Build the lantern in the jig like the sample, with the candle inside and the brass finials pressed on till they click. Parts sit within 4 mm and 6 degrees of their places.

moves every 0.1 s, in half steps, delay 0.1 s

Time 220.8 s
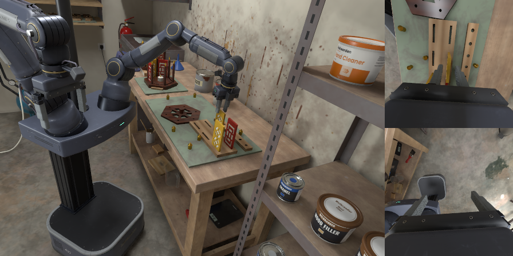C531 R420595403500600500453500412110e353527444 L547635507494599513591500541030e490557545

L498532502
L498516502
hold
hold
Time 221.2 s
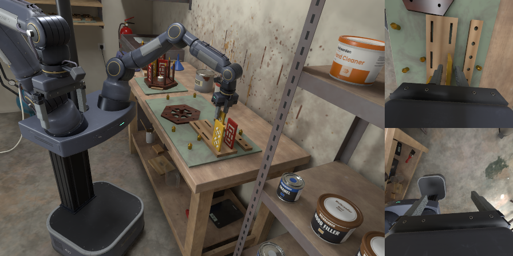C531 R420595403500600500453500412110e353527444 L547639507495599513591500541030e491558545

L498498500500500500470
hold
hold
hold
hold
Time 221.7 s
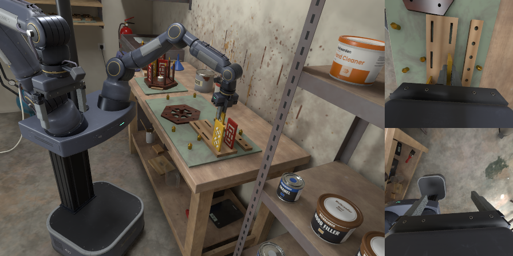C531 R420595403500600500453500412110e353527444 L547639507494599513591500541007e491558545

hold
L498496502
L500486502
L498472502
L495462508
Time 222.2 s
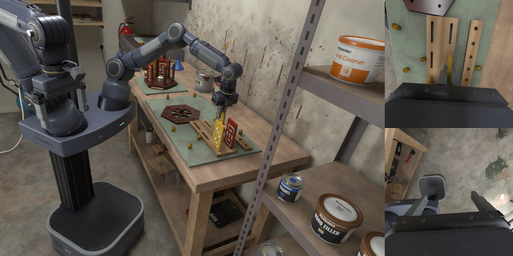C531 R420595403500600500453500412110e353527444 L547637507494599513591500541007e490558545

L493458518
L483456545
L471458572
L462458596e457452573
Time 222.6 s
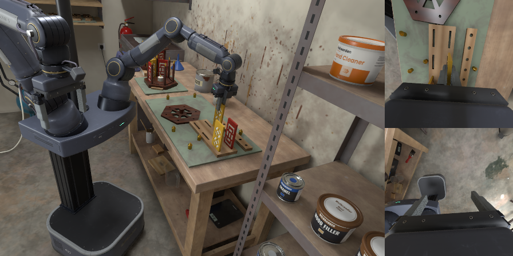C531 R420595403500600500453500412110e353527444 L544628515495599513591499541007e485550552

L457462603
L457462607
L457464605500500502500
L457462605
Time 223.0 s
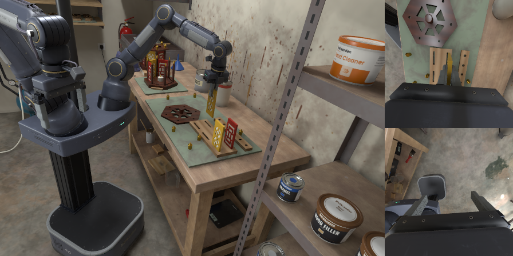C531 R420595403500600500453500412110e353527444 L535621537495599513591500541007e472541567

L457462605
L457462605
L457464603
L457464607
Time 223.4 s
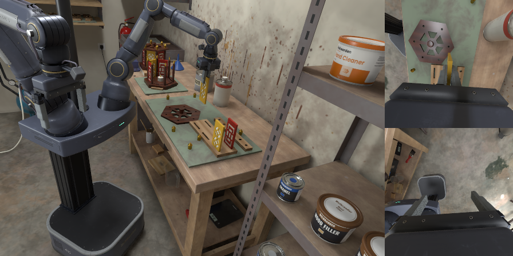C531 R420595403500600500453500412110e353527444 L526613559494599513591500541007e457534575

L457464605
L457464603
L457464601
L457464603
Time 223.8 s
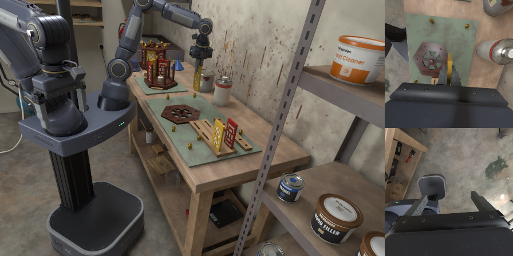C531 R420595403500600500453500412110e353527444 L517606581494599513591500540007e444530578

L457466605
L457468605
L457470607
L457472605
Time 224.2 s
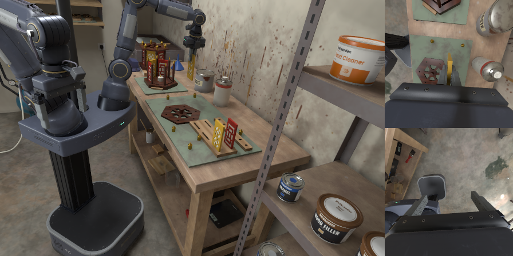C531 R420595403500600500453500412110e353527444 L508599604494599512591500540007e437528578

L457474609
L457476609
L457478605
L457482607
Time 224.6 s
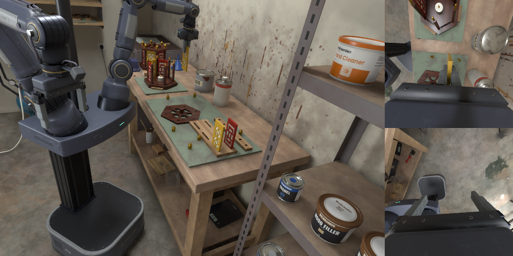C531 R420595403500600500453500412110e353527444 L499594626494599512591501541007e436528578

L455484609
L455486609
L455488609
L457492607
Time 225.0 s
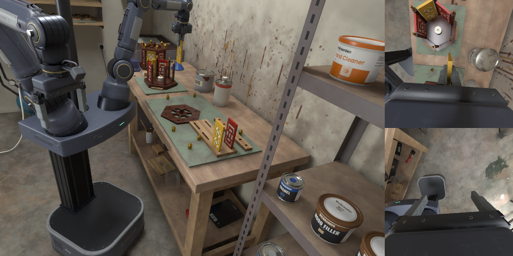C531 R420595403500600500453500412110e353527444 L489592650494599512591501541007e443531582

L457494607
L459496604e532538556
L464500588e522538556
L472502562
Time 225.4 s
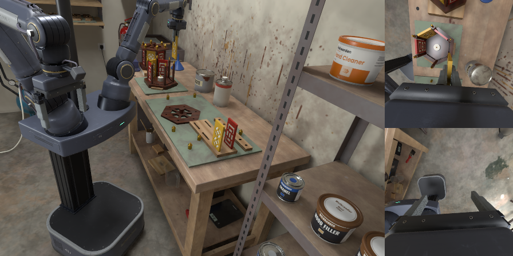C531 R420595403500600500453500412110e353527444 L481591671494599512591501541007e450538593

L486504533
L493502514
L496500504
hold
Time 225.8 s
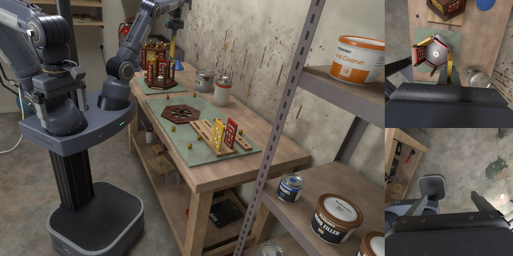C531 R420595403500600500453500412110e353527444 L479592676494599513591501541007e452541597

hold
L498498498500500498500
hold
L498504500
L498518500
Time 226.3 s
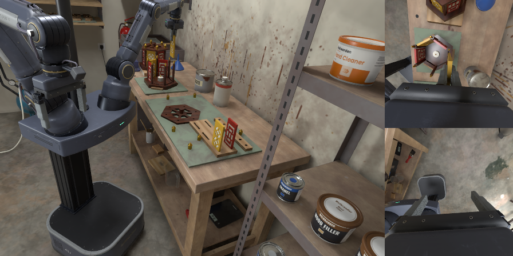C531 R420595403500600500453500412110e353527444 L479592676494599513591500541007e451541597

L498542500
L498570500
L498592498
L498606498
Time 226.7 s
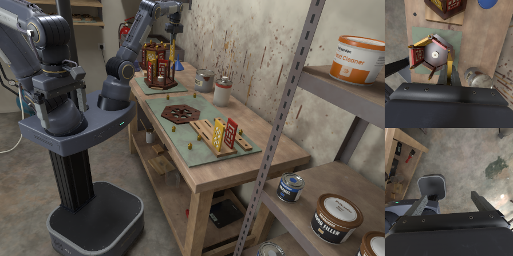C531 R420595403500600500453500412110e353527444 L479604676494599512591500541007e452541596

L498606498
L498600500
L498580500
L498550500
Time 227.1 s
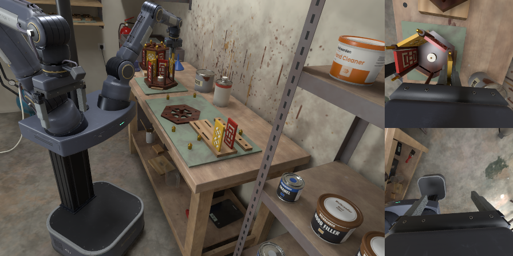C531 R420595403500600500453500412110e353527444 L479626676494599512591500541007e455545599

L498526498
L498510498
hold
hold
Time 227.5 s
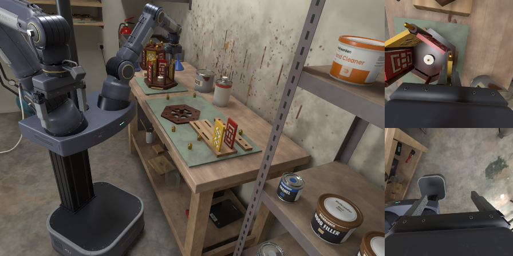C531 R420595403500600500453500412110e353527444 L479631676494599513591500540007e456546600

hold
hold
hold
L498498498
L498498496
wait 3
L498500498
L498506498
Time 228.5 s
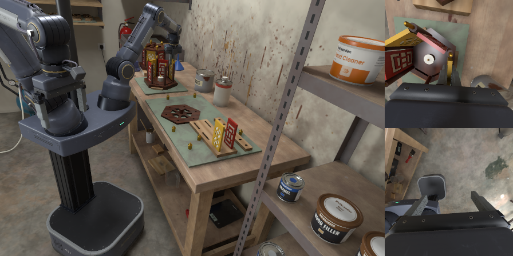C531 R420595403500600500453500412110e353527444 L479631675494599513591500540007e456545600

L498510498
L498514498
L498516498
L498518498
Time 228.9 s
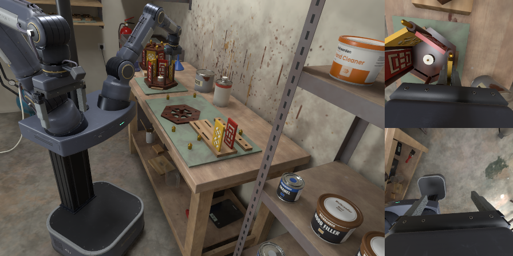C531 R420595403500600500453500412110e353527444 L479634675494599513591500540007e456546600

L498516498
L498512498
L498506498
hold
